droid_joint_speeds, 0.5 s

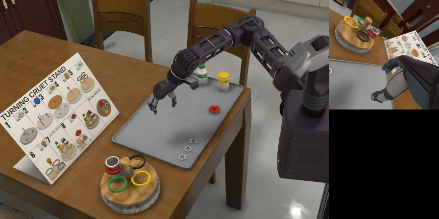R joints 114 59 -111 111 81 -53 23, 518 -190 953, 6 -9 -99, 85 53 1, 58, tips 12 4 105, 20 75 106, 5 75 105, -8 33 56, -18 33 50. Torso joints 569. Base. Camera 196 894 1901, 22 -73 -65, -97 -21 -9

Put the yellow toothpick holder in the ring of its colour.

[0.07, 0.73, 0.05, 0.20, 0.07, -0.17, -0.58, 0.28, 0.000, 0.000, 0.000, 0.000, 0.000, 0.000, 0.000, 0.000, 0.000, 0.000, 0.000, 0.000, 0.000, 0.000, 0.000, 0.000, 0.000, 0.000, 0.000]
